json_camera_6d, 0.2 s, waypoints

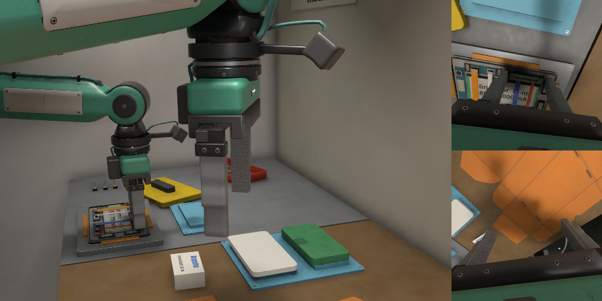R 4 48 468, 3 97 24, -21 24 -95, 110. L -163 119 878, 3 97 24, 28 22 -93, 62. Base. Camera 353, -3 -97 -24
{"right": {"position": [0.004, 0.048, 0.468], "rotation": [0.978, 0.024, -0.207, -0.206, 0.238, -0.949], "gripper": 0.110}, "left": {"position": [-0.163, 0.119, 0.878], "rotation": [0.959, -0.098, 0.267, 0.283, 0.221, -0.933], "gripper": 0.062}, "base": [0.000, 0.000, 0.000]}

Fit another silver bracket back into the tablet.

{"right": {"position": [0.004, 0.048, 0.469], "rotation": [0.978, 0.023, -0.207, -0.206, 0.239, -0.949], "gripper": 0.110}, "left": {"position": [-0.164, 0.119, 0.878], "rotation": [0.959, -0.099, 0.267, 0.283, 0.221, -0.933], "gripper": 0.070}, "base": [0.000, 0.000, 0.000]}
